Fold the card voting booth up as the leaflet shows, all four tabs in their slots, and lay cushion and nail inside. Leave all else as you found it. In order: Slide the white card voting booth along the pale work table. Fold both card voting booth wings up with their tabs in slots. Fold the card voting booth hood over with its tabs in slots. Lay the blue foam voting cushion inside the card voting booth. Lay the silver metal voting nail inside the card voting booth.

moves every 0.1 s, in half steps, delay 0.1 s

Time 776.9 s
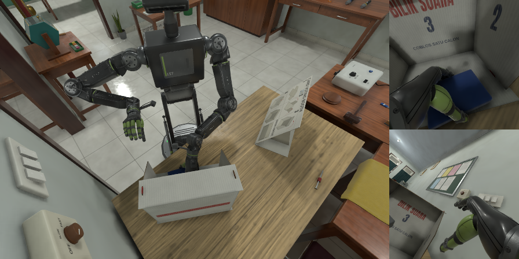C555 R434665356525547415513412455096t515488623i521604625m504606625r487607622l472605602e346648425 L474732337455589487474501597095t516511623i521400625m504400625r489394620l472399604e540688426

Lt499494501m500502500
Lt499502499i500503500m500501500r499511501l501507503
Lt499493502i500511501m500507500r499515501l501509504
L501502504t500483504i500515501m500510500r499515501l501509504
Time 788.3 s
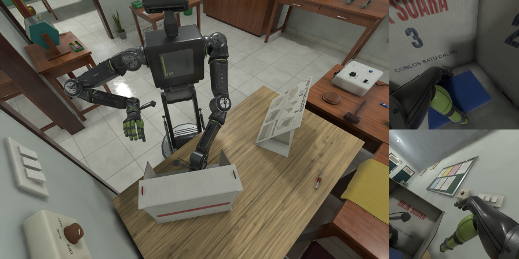C555 R434665355525547415513412455096t515488623i521604625m504606625r487607622l472605602e346648425 L474731314454589493488501599096t515515621i521392623m504390624r487390620l473396602e527668407

L503466505e528482490
L501458509l499498498e533480489
L503460518503498499500t500498500m500501500r500501501
L505466537503496497500t500499500
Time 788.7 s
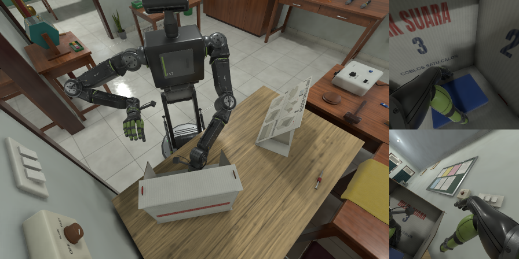C555 R434665355525547415513412455096t515488623i521604625m504606625r487607622l472605602e346648425 L474723316454589494487499599096t515514622i521391623m504391624r488390620l472397603e535665405

L508476559502492494500r500502501l499498499
L512484581502490494500t500495502i500503501m500502501
L511488596504488493500t500499502i500503502m500503502r500502501l500499500
L513490605505486491500t500498501i500502501m500501501e551520531
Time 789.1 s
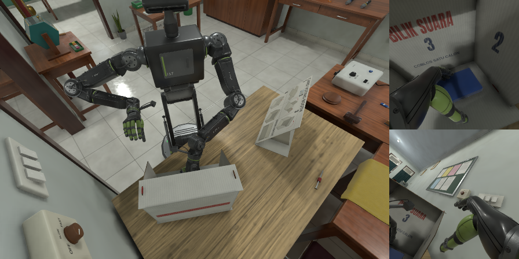C555 R434665356525547415513412455096t515488623i521604625m504606625r487607622l472605602e346648425 L477720334460591492478499598096t515512623i521393624m504393625r488392622l472396602e548669411

L515492605505486491500t500503499m500502500r500502500l500501501e545516529
L521494603507488492500t500497501i500502501m500502500r500502500
L533494599507488492500i500501500m500503500r500503500l500502501
L549496591507486490500
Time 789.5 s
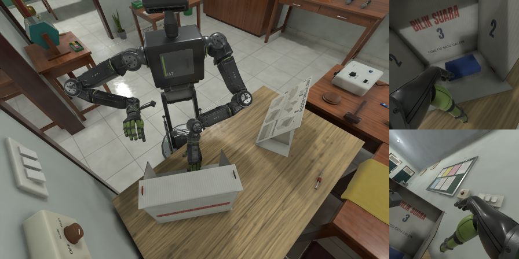C555 R434665355525547415513412455096t515488623i521604625m504606625r487607622l472605602e346648425 L482718354466594491469498595096t515510624i521397625m504395625r488395622l472398603e559673419

L560498582507484490500t500497501m500501500r500504500l500502501
L571500573507484490500t500492502i500503501m500502500e550496535
L580502565507486490500t500498501m500501500r500504500l499500500e555490539
L585502561507486490500t500495501i500505501m500502500r500502500e556490543
